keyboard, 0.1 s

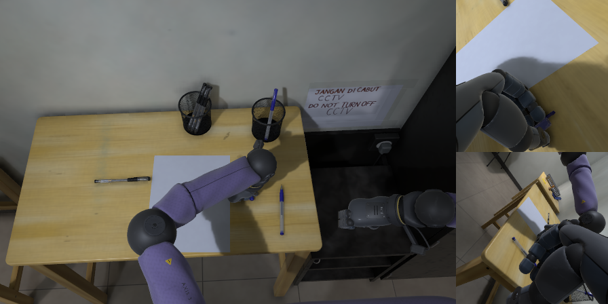R 276 903 328, -13 96 25, -99 -14 4, 19, tips 19 1 106, 26 36 98, 7 36 98. L 39 1006 442, 36 93 6, 92 -37 14, 6, tips 15 -15 107, 26 -36 99, 7 -36 99. Camera 1012, -1 87 50, 100 1 0

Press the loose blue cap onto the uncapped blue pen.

R> x1 L> r8 x6
